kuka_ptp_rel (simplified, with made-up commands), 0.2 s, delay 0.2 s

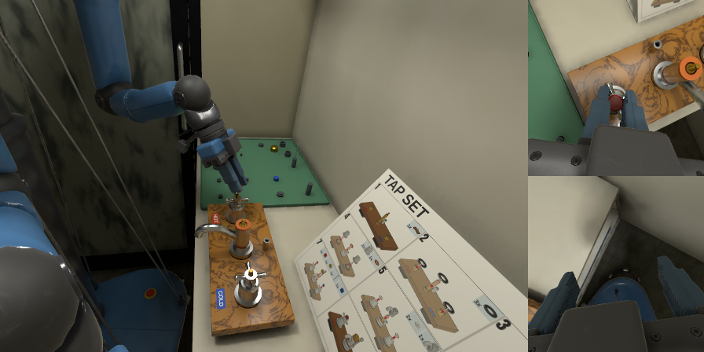R joints 43 -5 121 0 -102 0, 344 -463 132, 18 -16 -97, -68 -73 0, 94. L joints -36 -8 121 -7 -82 11, 425 -3 144, 49 -21 -85, -40 -92 -1, 18. Torso joints 792. Base. Camera 433 -507 511, 8 83 -56, 99 -2 11

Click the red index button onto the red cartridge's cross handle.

L: GRIP(8.0)
